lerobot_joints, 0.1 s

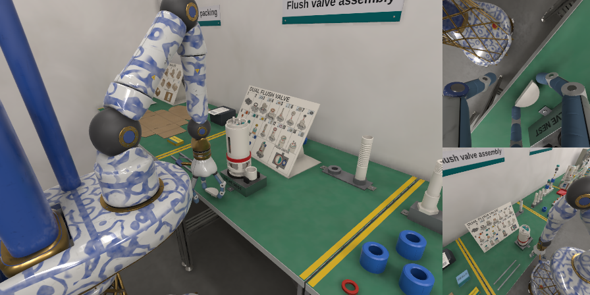R joints -14 40 1 142 32 -2 -23, 318 69 24, -1 0 -100, 99 11 -1, 78, tips 0 -47 147, 40 23 147, -41 23 147. Torso joints 586. Base. Camera -74 -606 593, 51 73 -45, 79 -60 -8
{"j1.pos": -13.5, "j2.pos": 40.3, "j3.pos": 1.5, "j4.pos": 141.9, "j5.pos": 31.8, "j6.pos": -1.9, "j7.pos": -23.4, "grip.pos": 55, "thumb_x.pos": 0.0, "thumb_y.pos": -46.8, "thumb_z.pos": 146.7, "index_x.pos": 40.4, "index_y.pos": 23.4, "index_z.pos": 146.8, "middle_x.pos": -40.6, "middle_y.pos": 23.2, "middle_z.pos": 146.7, "t1.pos": 586.3, "forward.pos": 0.0, "left.pos": 0.0, "turn_left.pos": 0.0}

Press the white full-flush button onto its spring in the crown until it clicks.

{"j1.pos": -13.5, "j2.pos": 40.3, "j3.pos": 1.5, "j4.pos": 141.9, "j5.pos": 31.8, "j6.pos": -1.9, "j7.pos": -23.4, "grip.pos": 39, "thumb_x.pos": 0.0, "thumb_y.pos": -46.8, "thumb_z.pos": 146.7, "index_x.pos": 32.0, "index_y.pos": 18.4, "index_z.pos": 147.8, "middle_x.pos": -32.2, "middle_y.pos": 18.8, "middle_z.pos": 147.6, "t1.pos": 586.4, "forward.pos": 0.1, "left.pos": 0.0, "turn_left.pos": 0.0}
